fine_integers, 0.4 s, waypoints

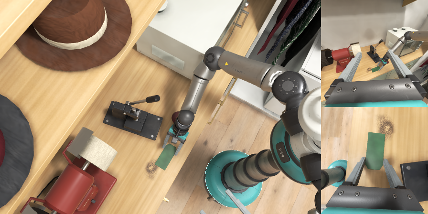R 400 -174 15, 35 35 -87, 71 -71 0, 55. L 360 99 523, 33 -89 -31, -92 -38 10, 80. Camera 524 79 1397, -9 -32 -94, -97 24 1
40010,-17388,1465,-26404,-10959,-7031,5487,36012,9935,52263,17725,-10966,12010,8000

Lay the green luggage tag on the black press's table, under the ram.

40147,-17564,3334,-27326,-9276,-7270,4489,36016,9903,52212,17725,-10966,12011,8000
